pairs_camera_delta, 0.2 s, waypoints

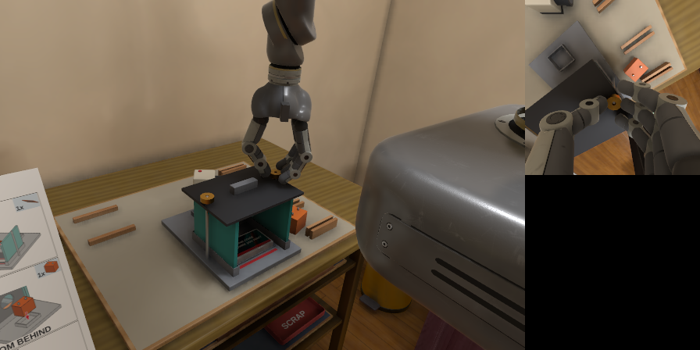R 26 -15 751, -8 89 45, 100 4 8, 19, tips 0 -20 176, 30 16 177, 0 22 178, -30 16 176. Base. Camera 504, 7 -89 -45

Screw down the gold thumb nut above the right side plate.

position x=+0 y=+0 z=+0 rotation rx=-1.7 ry=+25.5 rz=+12.6 grip=-16 thumb thumb_x=+0 thumb_y=+5 thumb_z=-2 index index_x=+0 index_y=+0 index_z=+0 middle middle_x=+0 middle_y=-8 middle_z=-2 ring ring_x=+0 ring_y=+0 ring_z=+0 | base forward=+0 left=+0 turn_left=+0.0
